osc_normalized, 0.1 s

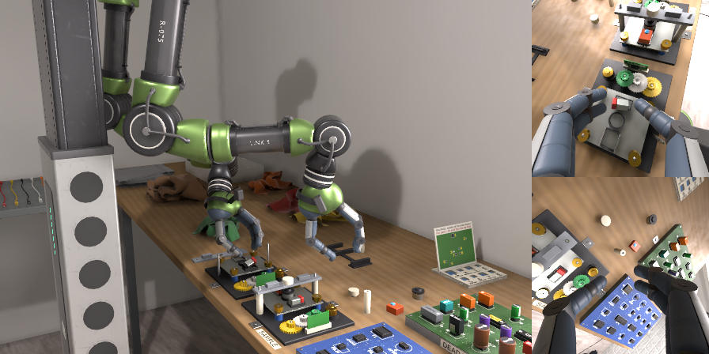R 329 -364 948, 35 -20 -91, 76 -51 41, 37, tips 0 -28 145, 12 27 146, -12 26 146. L 245 -89 880, 27 -54 -80, -96 -25 -15, 38, tips 0 28 145, 12 -27 147, -12 -26 147. Base. Camera -282 -1184 1330, 46 86 -22, 88 -47 -2

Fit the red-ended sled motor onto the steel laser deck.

[0.000, 0.000, 0.000, 0.000, 0.000, 0.000, 0.42, 0.000, 0.000, 0.000, 0.000, 0.000, 0.000, 0.000, 0.000, 0.000, 0.002, 0.003, -0.016, -0.010, -0.008, 0.001, 0.40, 0.000, 0.000, 0.000, 0.000, 0.000, 0.000, 0.000, 0.000, 0.000, 0.000, 0.000, 0.000]
